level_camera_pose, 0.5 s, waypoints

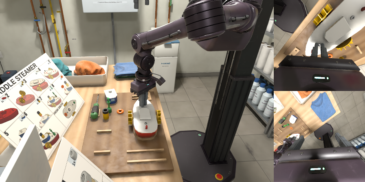R 25 178 1106, 0 100 0, 47 0 88, 110. L 27 534 743, 0 100 0, -71 0 -71, 9. Base. Camera 615, 0 53 85, 100 0 0
R506544527500600500547500588110 L507633436500600500429500429009 B500500500

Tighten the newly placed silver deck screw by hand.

R506544526 L507633436500600500403500524000
